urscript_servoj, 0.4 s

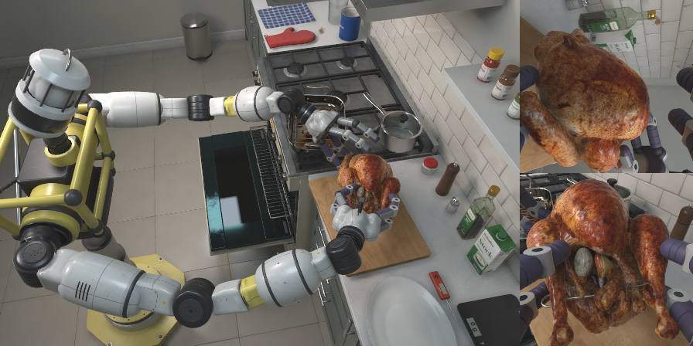R joints 79 20 -39 41 -80 64 -148, 1119 -199 1138, 48 80 -35, 87 -49 6, 109, tips 30 -56 234, 29 79 234, -29 65 235, -29 -83 234. L joints 76 10 -45 59 -116 45 -19, 1133 -7 1161, 70 -64 -32, 14 -31 94, 170, tips 29 99 234, 29 -96 235, -29 -100 234, -29 99 235. Torso joints 568. Camera 694 -1031 2351, 3 63 -77, 100 -9 -3
servoj([1.3819, 0.3508, -0.6885, 0.7203, -1.4012, 1.1159, -2.5855]) # right
rq_move(117) # right
set_thumb([0.030, -0.056, 0.234]) # right
set_index([0.029, 0.079, 0.234]) # right
set_middle([-0.029, 0.065, 0.235]) # right
set_ring([-0.029, -0.083, 0.234]) # right
servoj([1.3208, 0.1831, -0.7806, 1.0244, -2.0183, 0.7836, -0.3326]) # left
rq_move(40) # left
set_thumb([0.029, 0.099, 0.234]) # left
set_index([0.029, -0.096, 0.235]) # left
set_middle([-0.029, -0.100, 0.234]) # left
set_ring([-0.029, 0.099, 0.235]) # left
set_torso([0.568])

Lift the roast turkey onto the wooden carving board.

servoj([1.3282, 0.3732, -0.6724, 0.6966, -1.3776, 1.1127, -2.7196]) # right
rq_move(115) # right
set_thumb([0.029, -0.061, 0.234]) # right
set_index([0.029, 0.075, 0.236]) # right
set_middle([-0.029, 0.058, 0.234]) # right
set_ring([-0.029, -0.079, 0.236]) # right
servoj([1.2755, 0.1251, -0.8036, 0.9898, -2.0664, 0.6857, -0.3011]) # left
rq_move(59) # left
set_thumb([0.029, 0.099, 0.235]) # left
set_index([0.029, -0.088, 0.236]) # left
set_middle([-0.029, -0.061, 0.237]) # left
set_ring([-0.029, 0.100, 0.235]) # left
